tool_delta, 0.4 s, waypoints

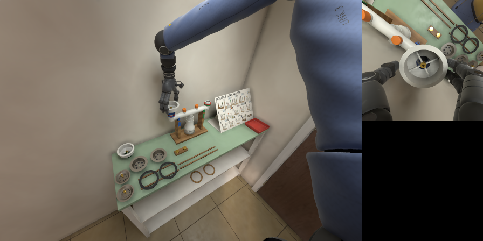R -66 399 662, 0 100 0, -46 -1 -89, 111, tips 0 -67 176, 15 65 178, -15 66 178. Base. Head -8 38. Camera 720, 0 62 78, 100 0 0

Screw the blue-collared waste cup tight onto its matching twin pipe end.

R498500499501500403499t500500500i500500500m500500500 B500500500 E501500
